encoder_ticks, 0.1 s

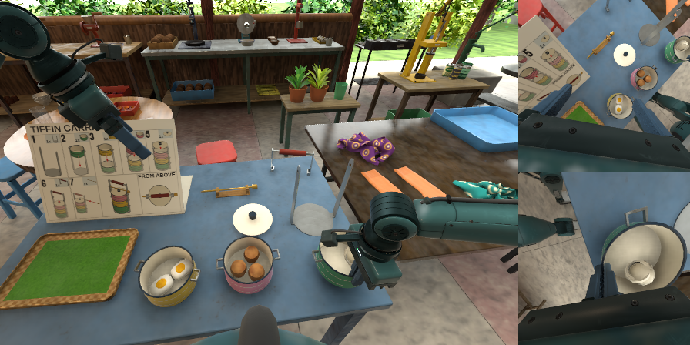R joints 81 57 -104 126 73 -76 -25, 339 -212 902, -1 0 -100, 99 11 -1, 4. L joints 95 60 -76 98 100 -86 -10, 502 255 1152, 23 -31 -92, -77 -64 2, 109. Torso joints 452. Base. Head 0 40. Camera 115 0 1390, 77 0 -64, 0 -100 0
2964,2701,862,3481,2875,1187,1766,4,3132,2726,1187,3168,3191,1069,1939,109,452,0,0,2048,2049,2503

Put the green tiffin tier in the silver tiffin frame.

3023,2747,906,3462,2962,1140,1692,0,3132,2726,1187,3168,3190,1069,1939,109,452,0,0,2048,2050,2503
